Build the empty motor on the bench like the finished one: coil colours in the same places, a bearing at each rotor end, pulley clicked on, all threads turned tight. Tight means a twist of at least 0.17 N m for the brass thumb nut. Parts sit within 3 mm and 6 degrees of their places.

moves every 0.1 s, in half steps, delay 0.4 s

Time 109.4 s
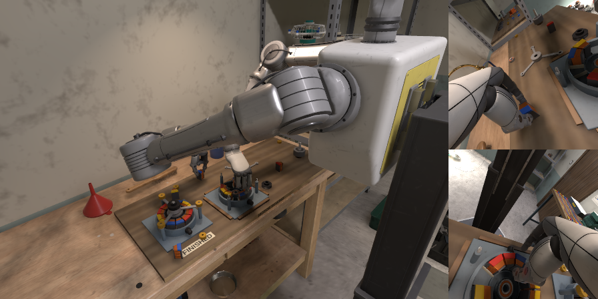C528 R509651456499600501535501406023t514523634i516578635m507547580r489543571e550543514 L465654491500600500439500421010t515468634i517431635m507453573r489456565e445578389

R568496581500558500500 L555478442499478498500t501488497r499498499
R568500581500558500500 L557486441500478500500t501487497m500499499
R570504580499556498500 L558492440500478500500t501487497
R567508580499556498500 L558496440500476500500t501487496
R565512580500556500500 L557504441499476498500t501487496
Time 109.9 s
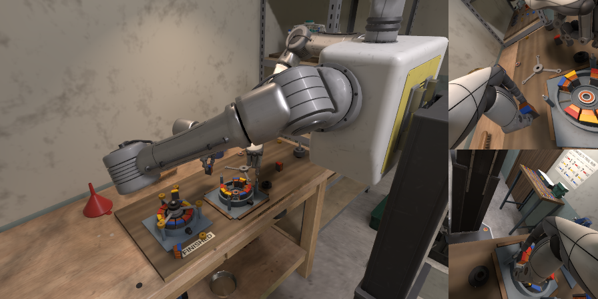C528 R525643476500600500485500401023t514523634i516578635m507547580r489543571e579534533 L476642479500600500457500410010t515469634i517431635m507453569r489455561e442578372

R563520577500556500500 L555510442499478498500t501487496e532546462
R561528573500554500500 L551518444500478500500t501488497e537548464
R552532560502548499500 L545524452500480500500t501488497
R538534543503538501500 L533528465498486501500t501487497
R520528523501524502500 L516522480498492501500t501487497
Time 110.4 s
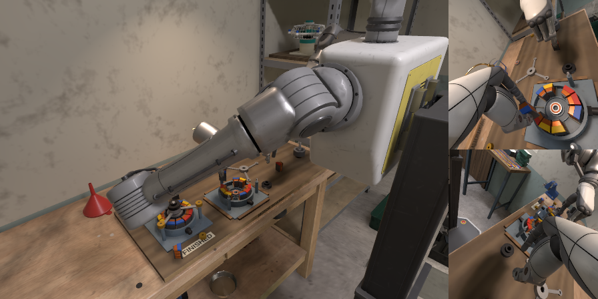C528 R543645498500600499436500423023t514523634i516578635m507547580r489543571e614534541 L491640463500600501478501403011t515468634i517431635m507452568r488453560e448590358

R507514508501510502500 L507510492500496500500t501487496
Lt501487496
R498498497502500499500 Lt501487496
Lt501487497
Lt501487497
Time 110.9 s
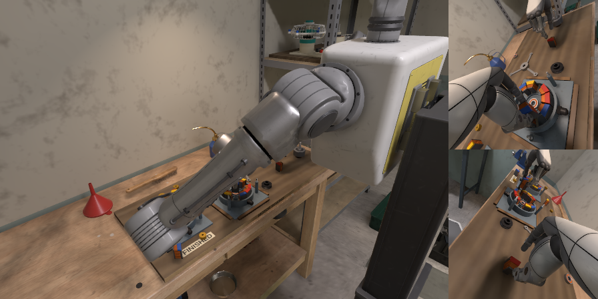C528 R555653512500600499412500453023t514523634i516578635m507547580r489543571e636542539 L501646453500600500493500400011t515468634i517431635m507452568r488453560e457601350

R501504497 L498500497t501487497
R500516496 L495506496t501487496
R500532496501498502500 L495508496499498498500t501487496
R499546498 Lt501487496
R499540498 L499506498t501487496
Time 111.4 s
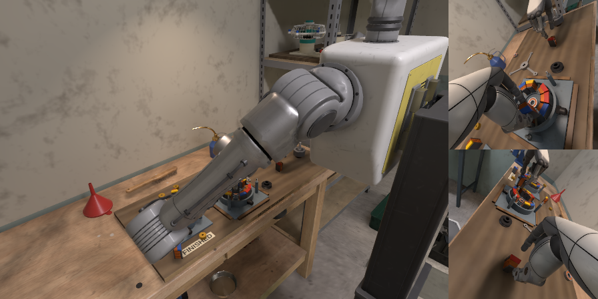C528 R555654513500600500411500454023t514523634i516578635m507547580r489543571e636543539 L501647453500600500494500400011t515468634i517431635m507452568r488453560e458601349

R501518497 L502518499t501487497
L503530496t501487497
L503536496t501487497
R501498497 L501538497t501487496
L499534498t501487496
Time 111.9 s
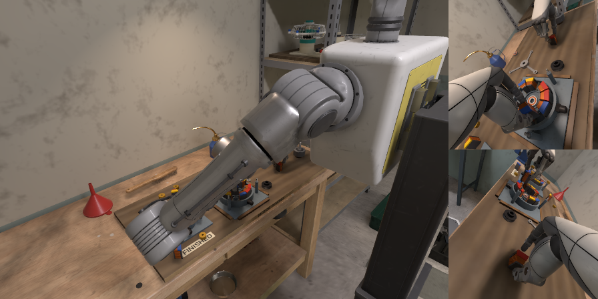C528 R555662512500600500412500453023t514523634i516578635m507547580r489543571e636551538 L500648452501600500495500400011t515468634i517431635m507452568r488453560e458601348

L501522497t501487496
L501508497t501487496
L501500497t501487496
Lt501487497
Lt500487497
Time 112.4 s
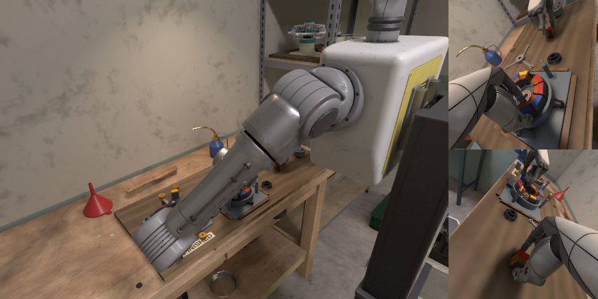C528 R555663512500600500411500454023t514523634i516578635m507547580r489543571e636552538 L500658452501600500495500400011t515468634i517431635m507452568r488453560e462605347

Lt500487497
Lt500487496
R499498498 Lt500487496
Lt500487496
Lt500487497
Lt500487497
Lt500487497
Rt500501500i500499500 Lt500490497i501509497
Rt501505500i500496500 Lt500497499i500503499
Lt500501500i501500500
Rt501504500i500496500 Li501500500
Rt501503500i500496500 Lt500501500i500499500
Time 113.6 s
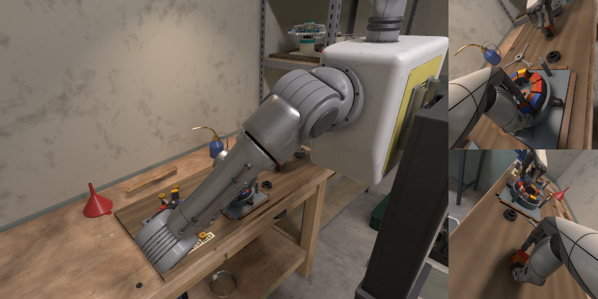C528 R555663512500600500411500454023t514523634i516578635m507547580r489543571e636552538 L500659452501600500495500400011t515468634i517431635m507452568r488453560e462606347

Rt501503500i500496500 Lt500501500
Rt501504500i500495500 Lt500503500i500497500
Rt500499500i500495500 Lt499505500i500494500m500501504r500501503
Ri500495500 Lt499505500m500502507r501503507
Rt500505499i500496499 Lm500502508r501503507
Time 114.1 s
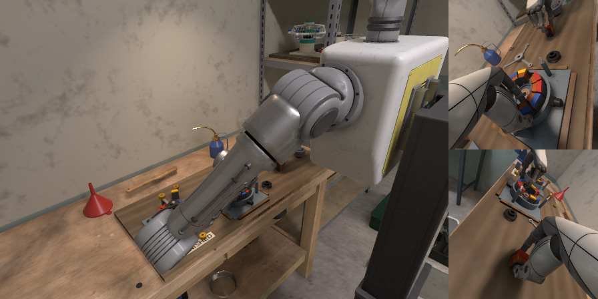C528 R555663512500600500411500454015t515528634i517573635m507547580r489543571e636552538 L500659452501600500495500400013t515470634i517429635m507452568r488453560e462606347

Rt501511498i501491497m500500497r500500497 Lm499500507r500502507
Rt502516496i502488495 Lm499499505
R501496497t501514496m500500496r500500497 L502496499r500500503
R498484497500504500500t501515496i502487496m500500497r500500497 L501482497i499500500m500500502
R494470494500508500500t501514496m500500497r500500497 L500462496
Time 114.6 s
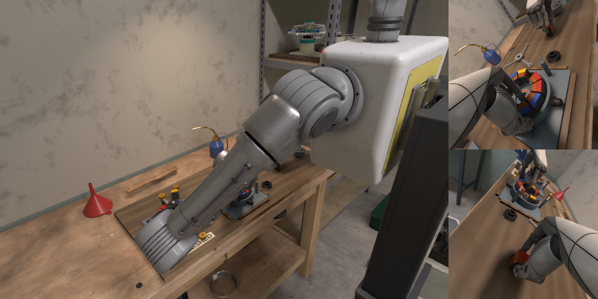C528 R555663512500600500411500454013t515529634i517568636m507547580r489543571e636552538 L500659452501600500495500400021t514475634i517423635m507454575r489456566e462606347

R482456485500516500500t501514496m500500497r500500497 L492438482500498500500
R468450475500522500500t501514497m500500497r500501497 L481424462500494500500
R454454466500526500500t501514497i502486496m500500497r500501497 L466432439500492500500
R447462463500526500500t501514497m500500497r500501497 L457450423500494500500e473428423
R454472466502522499500t501514496m500500497r500501498 L457466423500494500500e480428419
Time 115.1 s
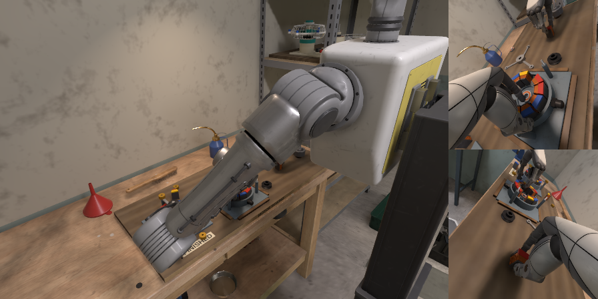C528 R554660512500600500410500456010t515531634i517568635m507547575r489544566e636549538 L500655452501600500495500400022t514476634i516422635m507453580r489457571e461604347

R459480472502518499500t501514496m500500497r500501498 L462478432500494500500e488434429
R463484475500518500500t501514496m500501498r500502499 L467484441500494500500e458386457
R458482470501520502500t501514496 L459486431498494501500e438326470
R449482466501524502500t501514496m500501499 L448488414498492501500e466328455
R444482460500526500500t501514496 L444490403499492498500e508366427
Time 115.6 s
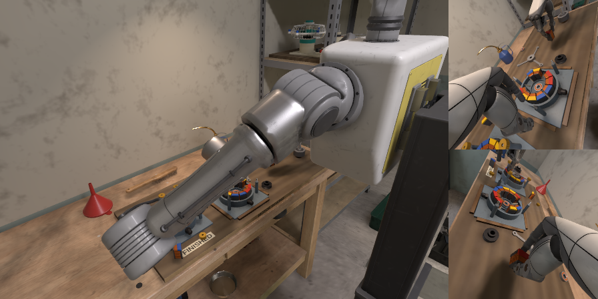C528 R543650505500600500403500477010t515531634i517568635m507547570r489545561e627543540 L492640437500600501500501400022t514476634i516422635m507454580r489457571e455589331

R442482457500526500500t501514496 L446494399499492498500e527392425
R442486457501526502500t501514496 L447498401500492500500
R444488460501526502500t501514496e422520486 L448500406500492500500
R443490463501526502500t501514496 L447504408500492500500
R444492465501526502500t501514496 L448508410500492500500
